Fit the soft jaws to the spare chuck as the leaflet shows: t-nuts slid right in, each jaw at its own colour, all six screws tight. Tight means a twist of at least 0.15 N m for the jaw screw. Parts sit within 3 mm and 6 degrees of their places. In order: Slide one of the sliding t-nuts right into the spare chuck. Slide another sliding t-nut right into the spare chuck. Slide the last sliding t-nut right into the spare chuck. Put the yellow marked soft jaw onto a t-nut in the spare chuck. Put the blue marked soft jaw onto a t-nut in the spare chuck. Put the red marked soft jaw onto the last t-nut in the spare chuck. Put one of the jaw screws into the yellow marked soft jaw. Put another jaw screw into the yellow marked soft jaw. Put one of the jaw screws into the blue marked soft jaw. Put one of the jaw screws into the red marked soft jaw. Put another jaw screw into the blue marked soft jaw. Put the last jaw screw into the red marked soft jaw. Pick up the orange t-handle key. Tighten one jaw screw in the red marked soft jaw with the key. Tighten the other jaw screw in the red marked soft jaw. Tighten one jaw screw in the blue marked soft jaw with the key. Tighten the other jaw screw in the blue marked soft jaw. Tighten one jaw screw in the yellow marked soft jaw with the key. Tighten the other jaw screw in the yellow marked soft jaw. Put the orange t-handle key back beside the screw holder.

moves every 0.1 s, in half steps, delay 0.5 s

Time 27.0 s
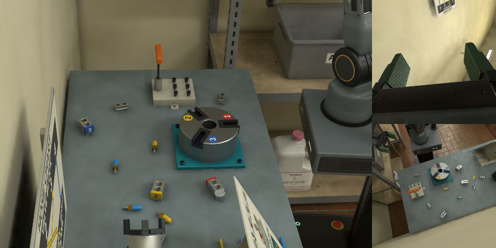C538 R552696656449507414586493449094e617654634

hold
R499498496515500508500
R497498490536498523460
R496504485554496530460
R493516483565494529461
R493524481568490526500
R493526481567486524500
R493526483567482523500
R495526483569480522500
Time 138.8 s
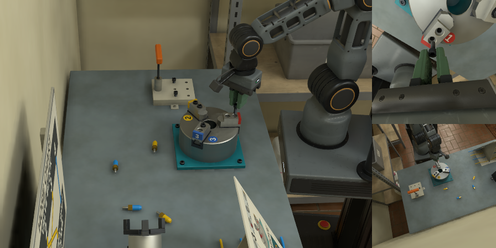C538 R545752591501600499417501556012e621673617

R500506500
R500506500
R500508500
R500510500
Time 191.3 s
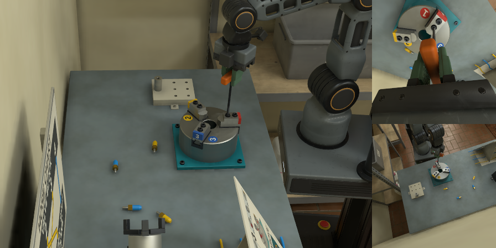C538 R539732588500600499586499449017e619673616

R500500500500380500500
R498500501500380500500
R499500498502380499500
R499500498502380499500
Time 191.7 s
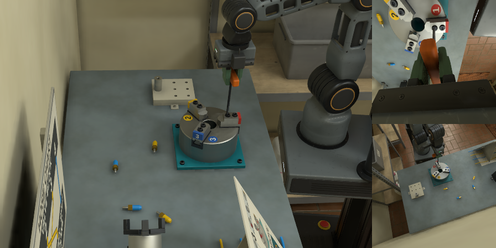C538 R538732588500600500595500532017e618673616

R500500500500380500500
R500500500500380500500
R500500500500380500500
R501498497500380500500
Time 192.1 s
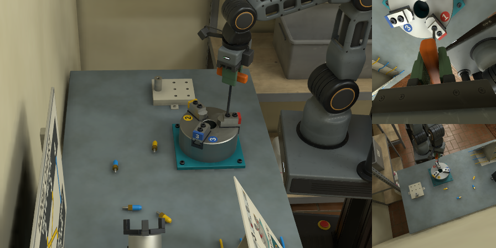C538 R538732588500600499536500593017e618673616

R502498499500380500500
R500500500500380500500
R500500500500380500500
R500500500500382500500
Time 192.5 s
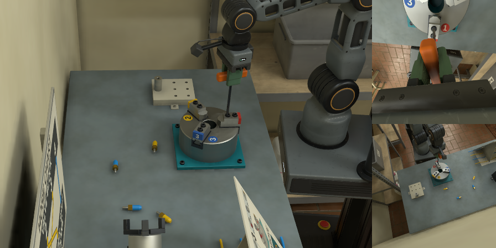C538 R538732588501600500451500587017e618673616

R502500499500382500500
R503500501500380500500
R501500502500378500500
R501500502500380500500
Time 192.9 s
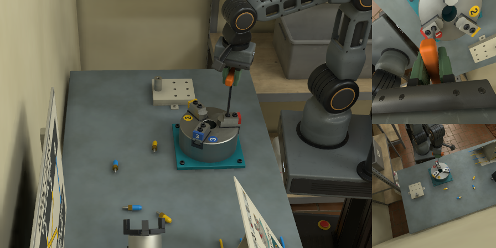C538 R538732588501600500400501507017e618673616

R500502500500388500500
R500504500500428500500
R500506500498482501500
R500504500498546501500
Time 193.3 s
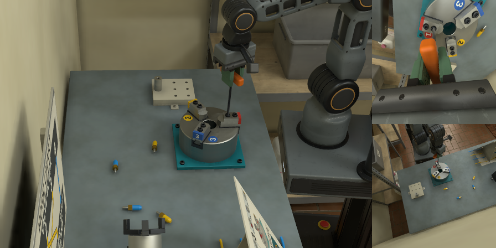C538 R539732588501600500430500428017e618673616

R500502500500594500500
R499500498500618500500
R499500498500622500500
R499500498500622500500
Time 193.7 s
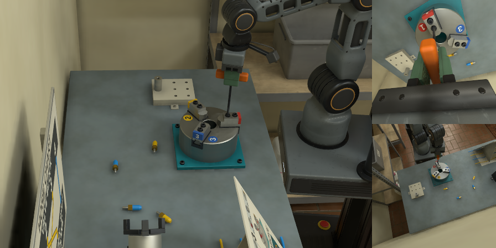C538 R539732588501600500486500401017e618673616

R498500501500622500500
R498500501498624501500
R498500501498624501500
R498500501500624500500
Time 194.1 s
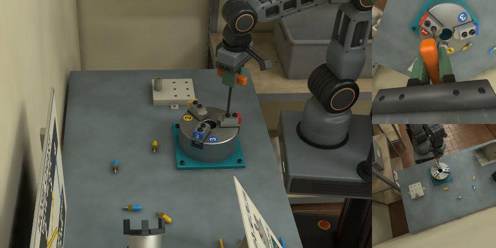C538 R539733588500600500428500431017e618673616

R498500501500622500500
R500500500500622500500
R500500500498622501500
R500500500500624500500
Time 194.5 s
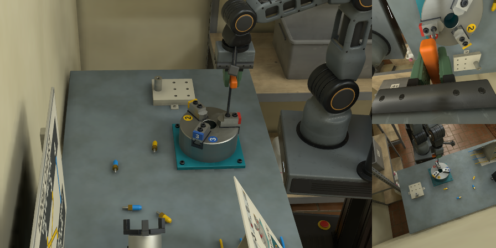C538 R538733588501600500401501513017e618673616

R498500501500622500500
R500500500500622500500
R500500500498622501500
R501500502499622503500
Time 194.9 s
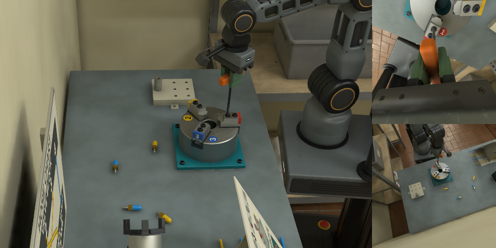C538 R538733588501600500439501579017e618673616

R500500500500624500500
R500500500500624500500
R500500500500622500500
R500500500498622501500
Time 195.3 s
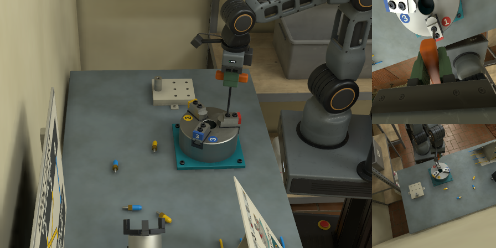C538 R538733588501600500534500594017e618673616

R500500500500624500500
R500500500500624500500
R502500499500614500500
R502500499501572502500
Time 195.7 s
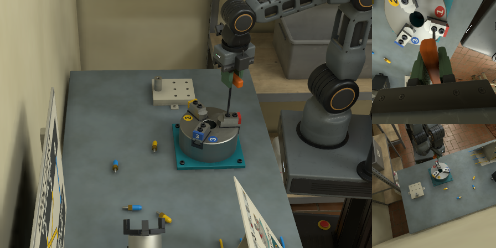C538 R538733588501600500591499542017e618673616

R500500500500528500500
hold
hold
R500494500500486500500
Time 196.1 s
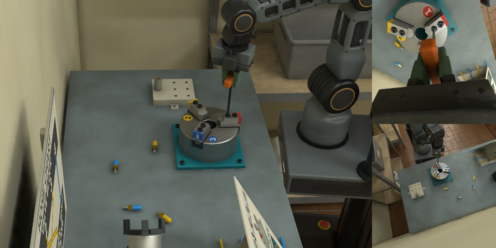C538 R538733588501600499584499446017e618673616

R500490500500468500500
R500492500500432500500
R500496500500400500500
R498500501500384500500
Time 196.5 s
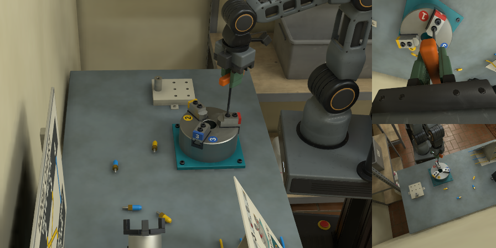C538 R538733588501600499570499429017e618673616

R498500501500382500500
R500500500500380500500
R499500498500380500500
R500500500500380500500
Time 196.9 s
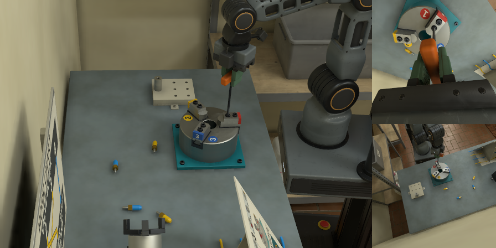C538 R539732588501600499586499449017e618673616

R498500501500380500500
R500498500500380500500
R499498498500380500500
R499500498500380500500
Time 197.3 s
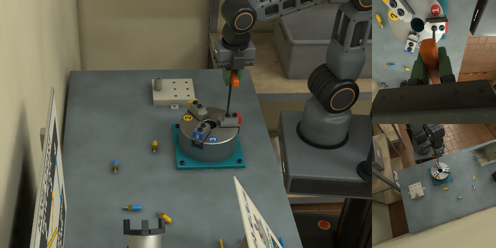C538 R538732588501600500591499542017e618673616

R500500500500380500500
R500500500500380500500
R500500500500380500500
R500500500500380500500
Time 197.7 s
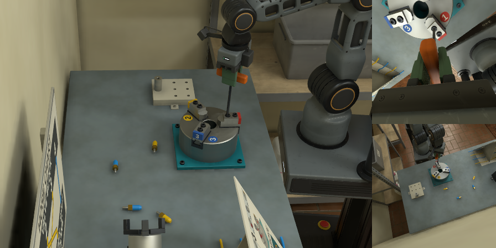C538 R538732588501600500526500597017e618673616

R502500499500382500500
R502500499500380500500
R500500500500380500500
R500500500500378500500
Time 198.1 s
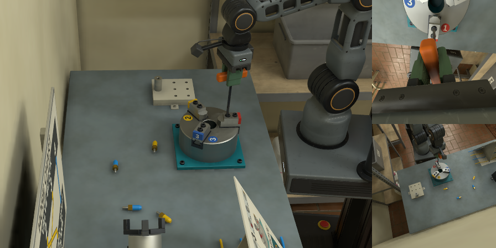C538 R538732588500600500442500581017e618673616

R500498500500380500500
R500498500500380500500
R501500502500380500500
R501502502500380500500
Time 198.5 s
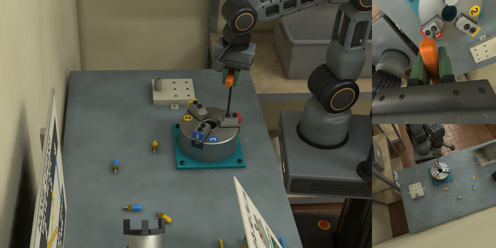C538 R538732588501600500400501508017e618673616

R501502502501390502500
R500504500500430500500
R500506500500480500500
R500504500498544501500
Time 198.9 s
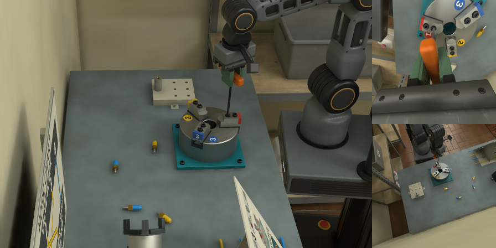C538 R538732588501600500423500436017e618673616

R500502500498596501500
R500500500500620500500
R499500498500622500500
R499500498500620500500
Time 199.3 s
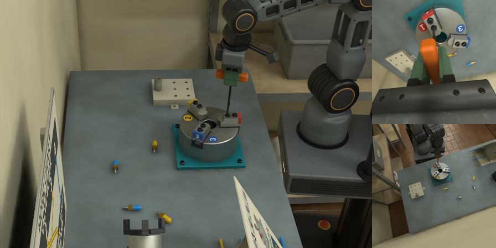C538 R539733588501600500487500401017e618673616

R500500500500622500500
R498500501500622500500
R498500501500624500500
R500500500498624501500
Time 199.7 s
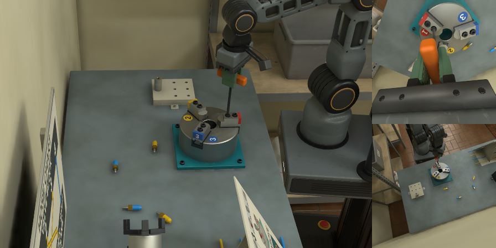C538 R539733588501600499436500424017e618673616

R500500500498622501500
R500500500500622500500
R497500499500622500500
R498500501500622500500
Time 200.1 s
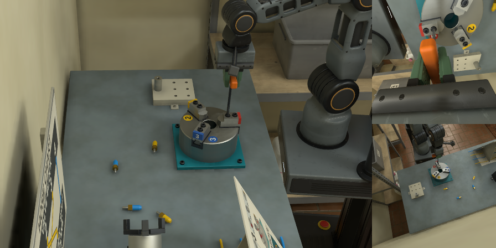C538 R538733588501600500401501513017e618673616

R500500500498624501500
R500500500498624501500
R500500500498622501500
R500500500500622500500
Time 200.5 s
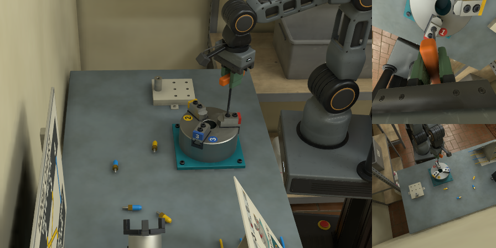C538 R538733588501600500439500579017e618673616

R500500500500622500500
R500500500498622501500
R500500500498624501500
R500500500500624500500
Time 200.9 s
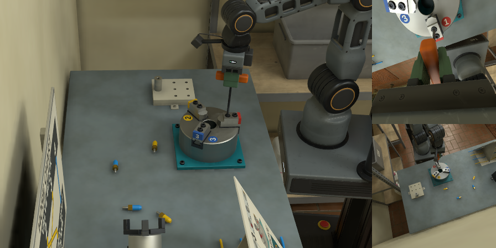C538 R538733588501600500535500594017e618673616

R500498500500622500500
R500498500500622500500
R500498500500612500500
R500494500500560500500
